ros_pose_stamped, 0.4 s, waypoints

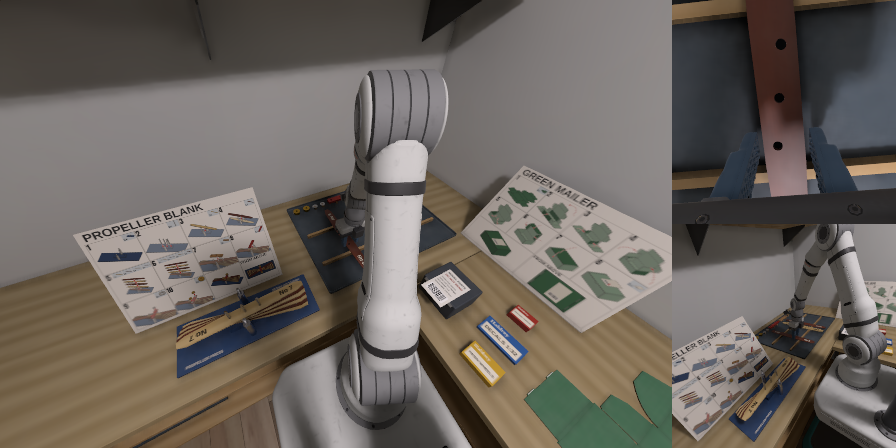R 463 -143 35, 12 1 -99, 4 -100 0, 40. Base. Camera -2 117 660, 64 -28 -71, -40 -92 0
pose: {position: {x: 0.4632, y: -0.1432, z: 0.0348}, orientation: {x: -0.998, y: -0.022, z: -0.060, w: 0.003}}
gripper: {position: 0.0398}
base: {forward: 0.0000, left: 0.0000, turn_left: 0.000}

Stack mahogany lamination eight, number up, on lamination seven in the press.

pose: {position: {x: 0.4633, y: -0.1432, z: 0.0306}, orientation: {x: -0.998, y: -0.024, z: -0.060, w: 0.003}}
base: {forward: 0.0002, left: 0.0000, turn_left: 0.000}
